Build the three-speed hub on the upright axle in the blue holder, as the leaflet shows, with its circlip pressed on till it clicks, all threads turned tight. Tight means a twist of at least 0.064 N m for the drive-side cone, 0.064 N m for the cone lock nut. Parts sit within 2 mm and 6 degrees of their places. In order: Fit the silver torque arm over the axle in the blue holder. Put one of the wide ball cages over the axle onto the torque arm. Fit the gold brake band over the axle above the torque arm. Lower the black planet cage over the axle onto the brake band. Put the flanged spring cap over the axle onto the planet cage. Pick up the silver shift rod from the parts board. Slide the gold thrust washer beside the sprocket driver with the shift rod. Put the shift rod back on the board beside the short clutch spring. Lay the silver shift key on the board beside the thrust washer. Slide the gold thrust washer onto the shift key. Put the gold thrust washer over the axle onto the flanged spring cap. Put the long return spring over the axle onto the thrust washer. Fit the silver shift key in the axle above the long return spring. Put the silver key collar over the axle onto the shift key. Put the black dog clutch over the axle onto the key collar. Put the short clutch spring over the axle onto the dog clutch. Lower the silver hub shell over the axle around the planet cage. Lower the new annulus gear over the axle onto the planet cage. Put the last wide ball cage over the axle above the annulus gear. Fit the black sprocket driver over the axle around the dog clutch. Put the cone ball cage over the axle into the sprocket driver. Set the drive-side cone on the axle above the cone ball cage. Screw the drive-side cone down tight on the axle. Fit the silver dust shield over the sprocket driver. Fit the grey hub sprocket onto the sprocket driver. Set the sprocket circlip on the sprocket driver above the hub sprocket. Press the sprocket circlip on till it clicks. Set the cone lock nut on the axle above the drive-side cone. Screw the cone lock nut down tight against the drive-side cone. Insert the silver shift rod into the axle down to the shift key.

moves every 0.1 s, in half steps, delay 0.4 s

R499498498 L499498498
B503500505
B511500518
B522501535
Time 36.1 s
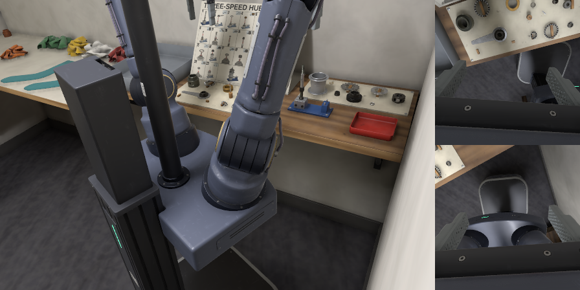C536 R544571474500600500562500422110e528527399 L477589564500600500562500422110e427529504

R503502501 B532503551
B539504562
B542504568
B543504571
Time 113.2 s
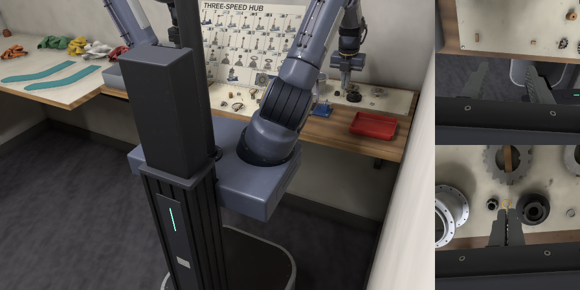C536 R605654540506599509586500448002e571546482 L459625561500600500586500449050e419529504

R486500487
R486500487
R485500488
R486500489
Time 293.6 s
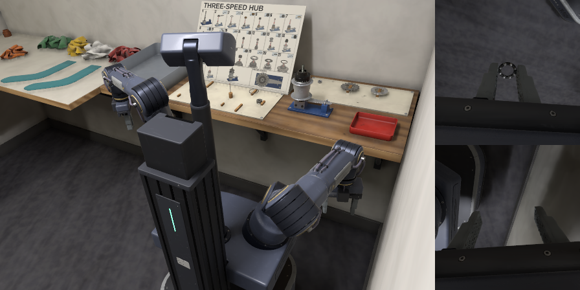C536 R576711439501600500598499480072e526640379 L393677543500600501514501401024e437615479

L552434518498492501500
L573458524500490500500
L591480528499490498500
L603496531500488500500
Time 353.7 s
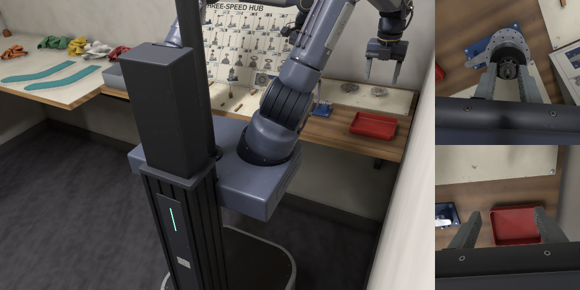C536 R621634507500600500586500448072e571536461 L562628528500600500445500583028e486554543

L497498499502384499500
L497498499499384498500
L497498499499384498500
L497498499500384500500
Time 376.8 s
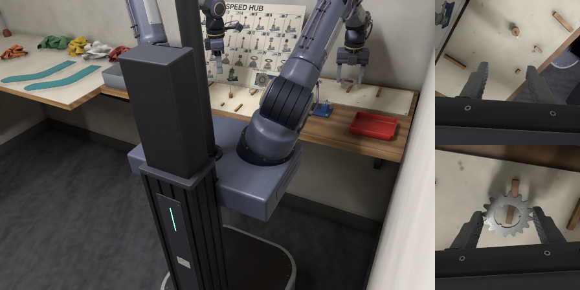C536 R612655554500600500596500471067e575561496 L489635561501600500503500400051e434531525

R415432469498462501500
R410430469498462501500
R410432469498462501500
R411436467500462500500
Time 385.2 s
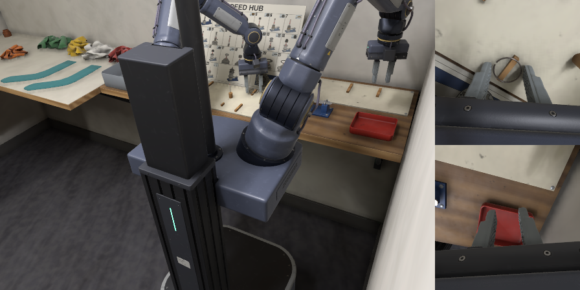C536 R621634508500600500598500480029e572537460 L521662563501600500400501501039e461554555

L503478496500498500500
L507464492
L518448482500494500500
L528434472500490500500
L543424460500486500500
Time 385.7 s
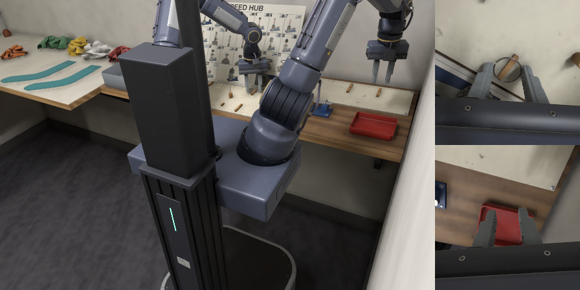C536 R621634508500600500598500480029e572537460 L521660563500600500400500501039e460553554

L552422451500484500500
L561420444500482500500
L565422442500482500500
L566424440500480500500
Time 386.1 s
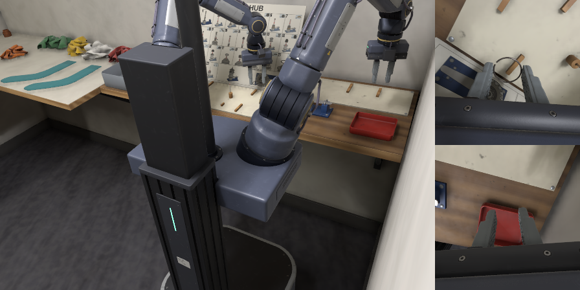C536 R621634508500600500598500480029e572537460 L526650559500600500400500496039e460549551

L566426440500480500500
L568432439500480500500
L569442438500480500500
L564456440499480498500
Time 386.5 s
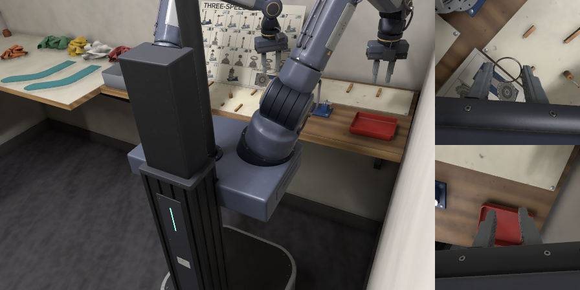C536 R621634508500600500598500480029e572537460 L539634548500600500401500483039e465545544

L553468450499482498500
L539480462500486500500
L528492472500492500500
L515498486500496500500
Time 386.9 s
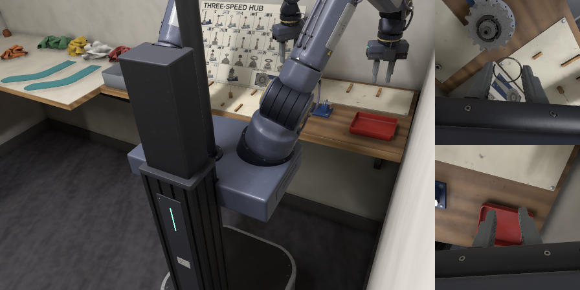C536 R621634508500600500598500480029e572537461 L553621536500600500405500469039e475543537

hold
L499498498
hold
hold
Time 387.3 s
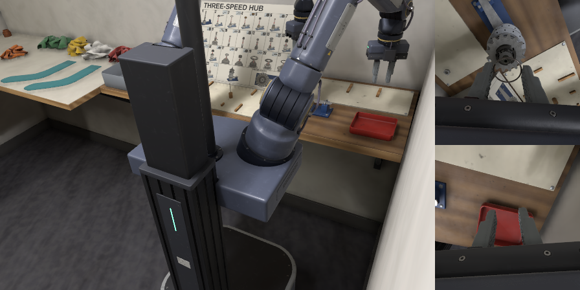C536 R622634507500600500598500480029e572537461 L561618529500600500408500461039e484544532

L497504499
L497510499
L497522499
L499532498
L499538498
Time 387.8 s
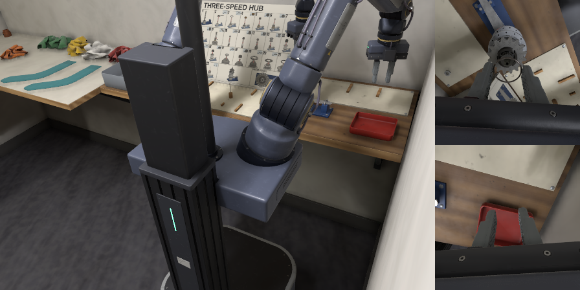C536 R621634507500600500598500480029e572537460 L562618528500600500408500461039e484545532

L497538499
L497530499501500497500
L497522499
L497512499
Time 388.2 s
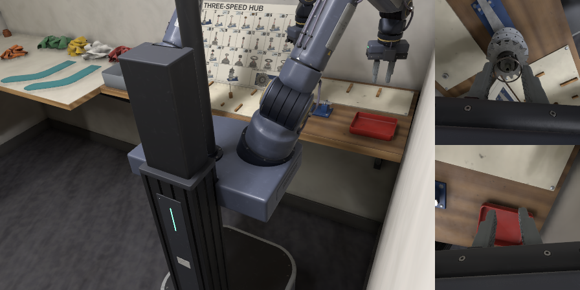C536 R621634507500600500598500480029e572537460 L562623528500600500408500461039e485546533

L497508499
hold
L497502499
hold
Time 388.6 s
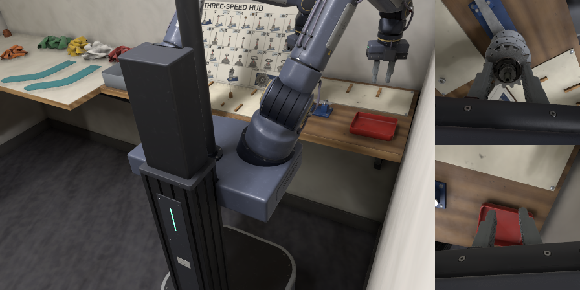C536 R621634507500600500598500480029e572537461 L562629528501600501408501461039e487547533

hold
L497500499500500500510
L497500499500500500506
hold
hold
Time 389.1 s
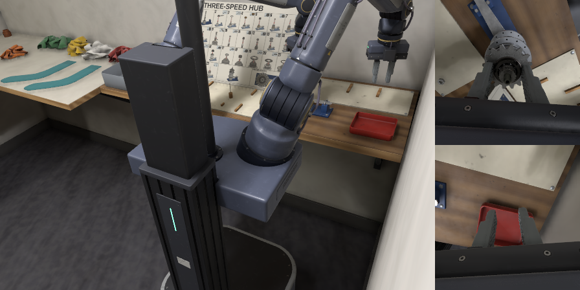C536 R621634507500600500598500480029e572537461 L562630528501600500408501461039e487547534

hold
hold
L497496499
L496490502
L496490502
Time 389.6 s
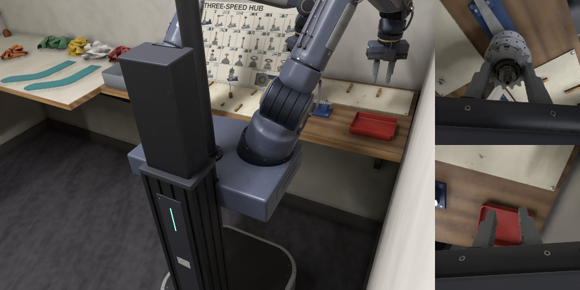C536 R621634507500600500598500480029e572537461 L562630528501600500408501461045e487548534

hold
L497498499
hold
hold
L497498499500500500492
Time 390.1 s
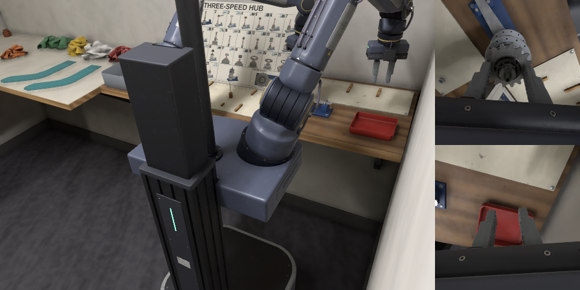C536 R621634507500600500598500480029e572537460 L562629528501600500408501461045e486547534

hold
hold
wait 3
L497500499
L497502499
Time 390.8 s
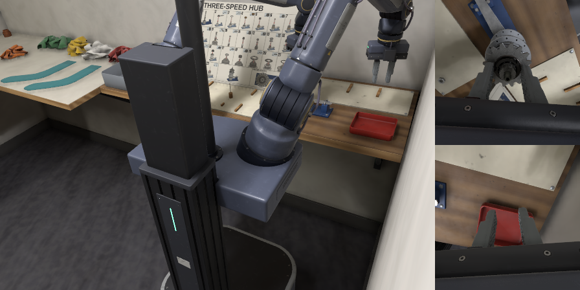C536 R621634507500600500598500480029e572537460 L562629528500600500408500461037e487547534

L497506499
L497506499
L497504499
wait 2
L497504499
L497506499
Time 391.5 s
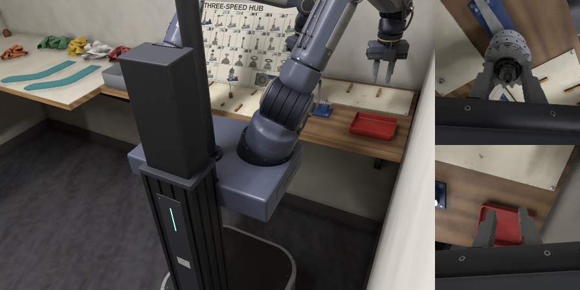C536 R621634507500600500598500480029e572537460 L562630528500600500408500461037e487547534

L497510499
L497514499
L497516499
L496518500
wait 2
R493500508502500499500 L496508500
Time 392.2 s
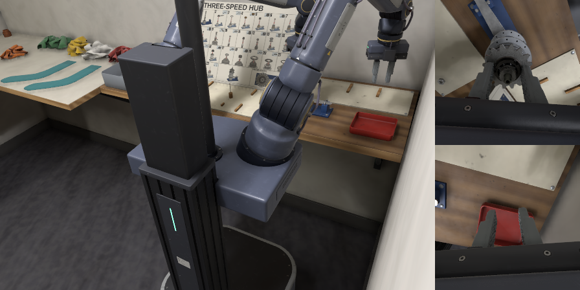C536 R621634507500600500598500480029e572537461 L562630528501600500408501461037e487548534

R489504519 L496496500
R482510539504500500500 L496474500
R474514554506500499500 L492452502500498500478
R463520573506500499500 L480444506500494500500
R456526590508500498500 L468450512499492498500
R453530598510500497500 L450472521500488500500
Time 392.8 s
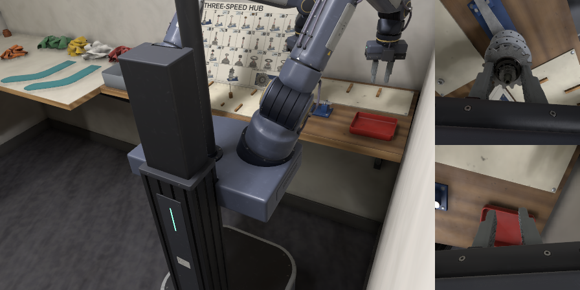C536 R621635509500600500598500480029e572537461 L562630528500600500408500461037e487548534

R452530601510500497500 L436492528500482500500
R452530603510500497500 L420516536500478500500
R452530603510500497500 L411530541500476500500
R452532603513500498500 L406538544500474500500
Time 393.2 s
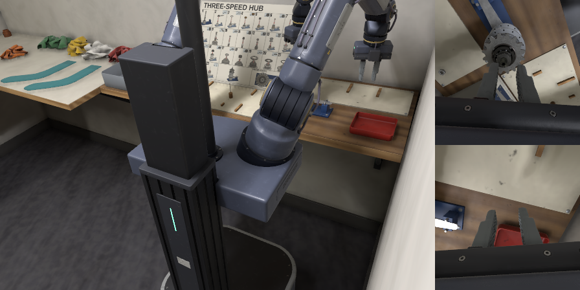C536 R615639523501600505598500480029e572539469 L559621530500600500409500458017e482544533

R454530600513500498500 L408538540500474500500
R454530600511500499500 L406540541500474500500
R456528594510500497500 L406540541500474500500
R462524580510500497500 L409538542500476500500
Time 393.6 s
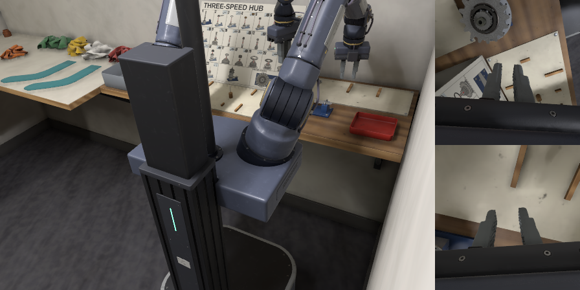C536 R605646544502599511598500480029e570545481 L544623537501600500416501445015e469539534

R468518566508500498500 L406538541500476500500
R478512545 L410538539500476500500
R487508527504500498500 L415536536501476502500
R495502512 L427530533501478502500
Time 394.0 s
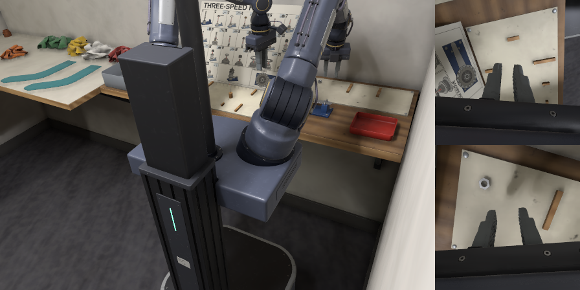C536 R596652565503598518598500480029e567553494 L525631545501600500428501431015e456536535

L439524526500482500500
R499498498 L458518519500488500500
L474510511
L488504504501498502500
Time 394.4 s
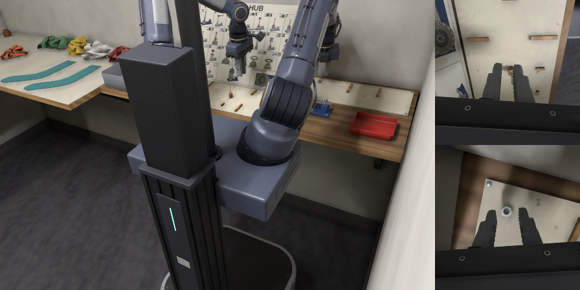C536 R591656576505598522598500480029e564558500 L505640555501600500443501418015e444535533

hold
hold
hold
hold
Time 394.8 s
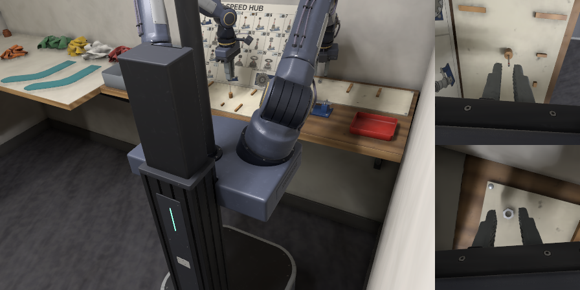C536 R591656576505597522598500480029e564558500 L498643558501600500449500414015e442535533

hold
L501498497
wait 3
R499506498
R501512497
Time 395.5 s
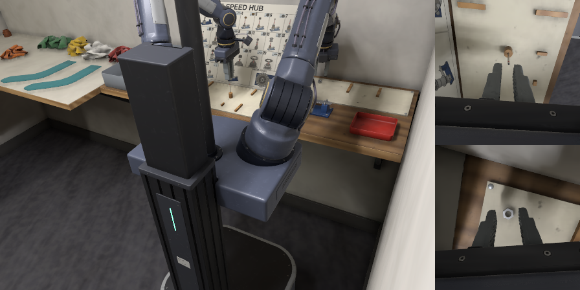C536 R591656576505597522598500480029e564558500 L497643558500600500449500414015e442535533

R500522496
R498526496501498502500
R498526496
R499520498
R499512498
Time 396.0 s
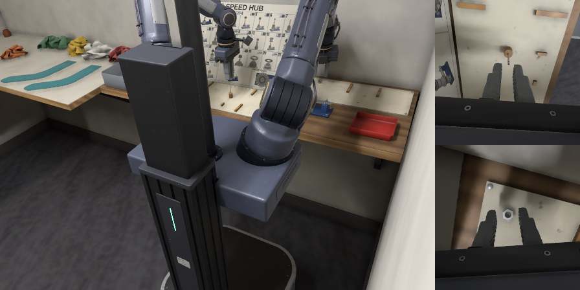C536 R591658576505597522598500480029e564559501 L498643558500600500449500414015e442535533

R499506498500500500470
hold
R499500498
hold
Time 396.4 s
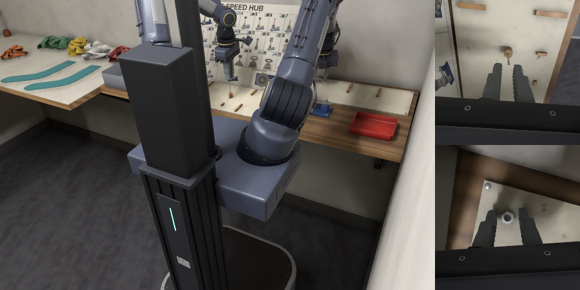C536 R591663575504597522598500480029e565561502 L498643558500600500449500414015e442535533

hold
hold
hold
R501492497
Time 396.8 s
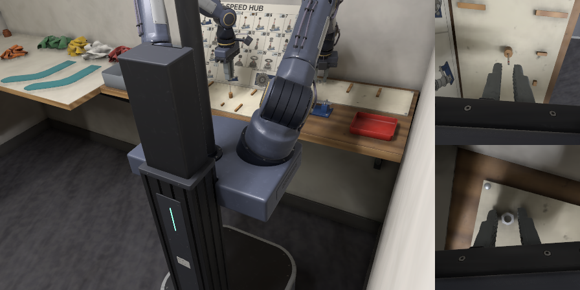C536 R591663575504597522598501480020e565561502 L498643558500600500449500414015e442535533

R501484497
R500468496
R499452494500496500500
R499430485500490500500
R498418474500480500500
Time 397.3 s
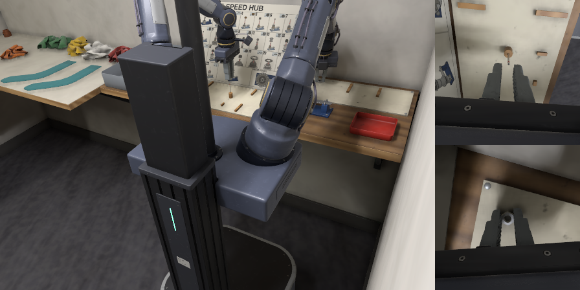C536 R591662575504597522598501480016e565561502 L498643558500600500449500414015e442535533

R497408459500468500500
R500406446500458500500e511448434
R500408435500448500500
R498410425500442500500
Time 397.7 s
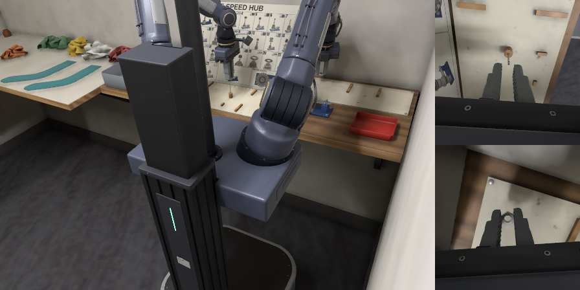C536 R591652574503597522599500485016e565556498 L498643558500600500449500414015e442535533

R496416421498438501500
R494416422498436501500
R485426427500436500500
R474438430500436500500
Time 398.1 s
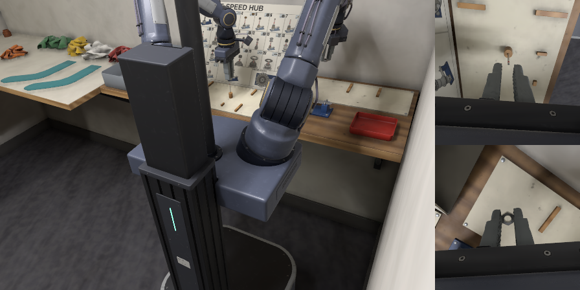C536 R591633562496597523599500517016e567545484 L498643558500600500449500414015e442535533

R458454436498432501500
R444468443498428501500
R427484450500426500500
R418494454500426500500
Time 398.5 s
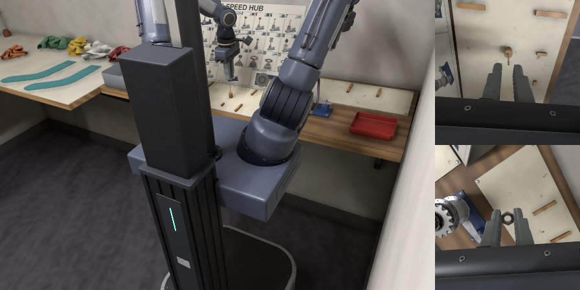C536 R589617547487597519582500558016e570538468 L498643558500600500449500414015e442535533

R418502459500430500500
R427508463500436500500
R442514469500450500500
R459516476500464500500
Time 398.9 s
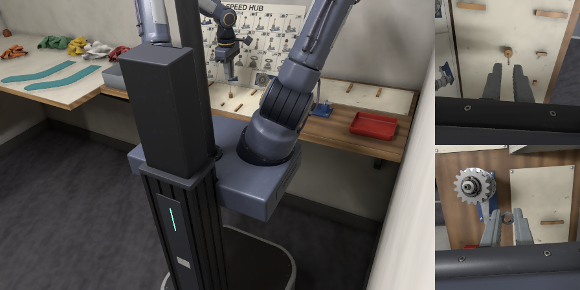C536 R577612536480597510544500590016e569534458 L498643558500600500449500414015e442535533

R474518484500476500500
R487516491498488501500
R495508496
R498502496500500500500
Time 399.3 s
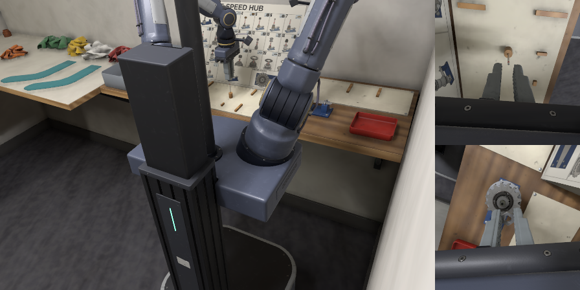C536 R563614529477597501504500600016e567533455 L498643558500600500449500414015e442535533

R499498498
hold
hold
hold
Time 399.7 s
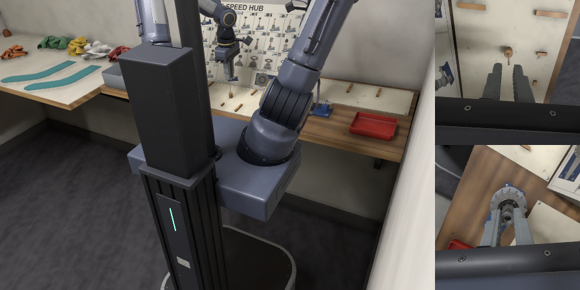C536 R561617528477597499496500600016e568533455 L498643558500600500449500414015e442535533

R499502498
R497506499
R496512497
R496516497
R498520496
R499520498
